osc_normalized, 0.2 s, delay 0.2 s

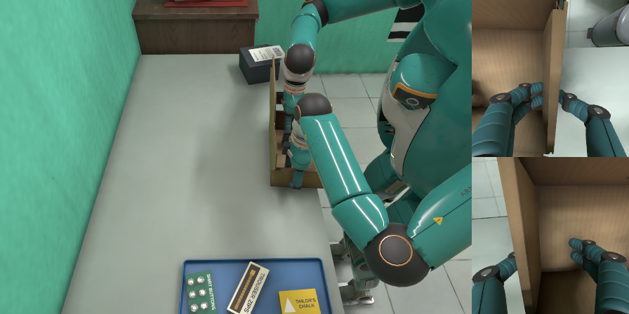R 351 -107 818, 1 3 -100, 2 100 3, 60, tips 0 -39 145, 12 36 146, -12 40 146. L 360 79 828, 4 -3 -100, 7 100 -3, 14, tips 0 14 143, 12 -17 145, -12 -17 145. Base. Camera 514 585 1500, -1 -65 -76, -100 2 0

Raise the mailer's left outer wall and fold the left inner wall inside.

[0.000, 0.000, 0.000, 0.000, 0.000, 0.000, 0.08, 0.000, 0.000, 0.000, 0.000, 0.010, 0.005, 0.000, 0.000, 0.000, 0.000, 0.000, 0.000, 0.000, 0.000, 0.000, 1.00, 0.000, -0.018, -0.010, 0.000, 0.016, -0.001, 0.000, 0.010, -0.001, 0.000, 0.000, 0.000]
